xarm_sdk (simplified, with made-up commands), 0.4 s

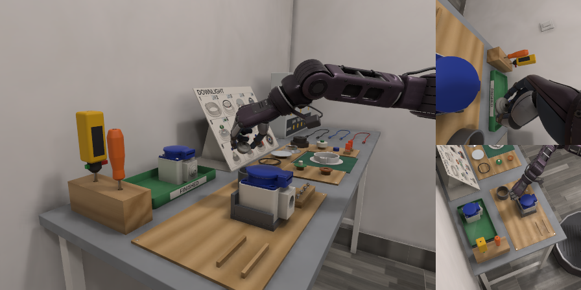R 602 -29 141, 52 -12 -84, 38 92 11, 17, tips 13 16 104, 17 59 105, 4 33 90, -8 26 75, -17 33 79. Base. Camera 131 372 283, 80 -56 -23, -57 -82 0
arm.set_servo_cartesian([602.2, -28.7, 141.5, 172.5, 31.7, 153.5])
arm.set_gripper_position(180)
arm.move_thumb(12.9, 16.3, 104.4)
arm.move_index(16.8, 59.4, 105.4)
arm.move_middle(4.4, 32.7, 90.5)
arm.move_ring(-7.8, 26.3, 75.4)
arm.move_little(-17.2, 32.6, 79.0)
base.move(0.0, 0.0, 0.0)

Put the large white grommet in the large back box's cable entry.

arm.set_servo_cartesian([571.3, -36.3, 140.1, 173.6, 46.3, 165.0])
arm.set_gripper_position(22)
arm.move_thumb(13.5, 19.6, 104.1)
arm.move_index(16.7, 56.0, 104.8)
arm.move_middle(4.0, 32.0, 90.7)
arm.move_ring(-7.8, 26.8, 75.8)
arm.move_little(-16.2, 32.1, 78.2)
base.move(-0.1, -0.1, 0.0)
